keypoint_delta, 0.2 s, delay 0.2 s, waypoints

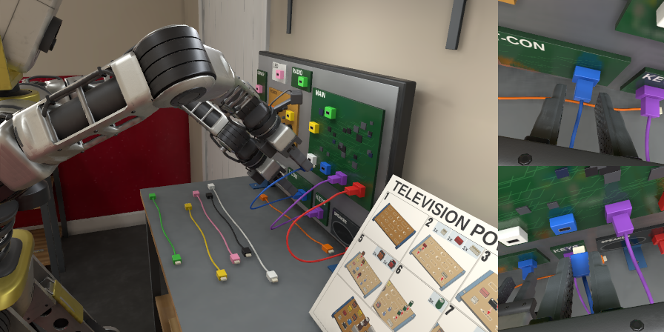R 125 299 836, 67 71 24, 34 -1 -94, 17. L 108 409 956, 67 70 24, 35 -1 -94, 30. Base. Camera 524, 1 35 94, 100 -1 0

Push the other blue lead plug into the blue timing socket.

R501526522505500485494501516 L459488516498501503497500503 B500500500
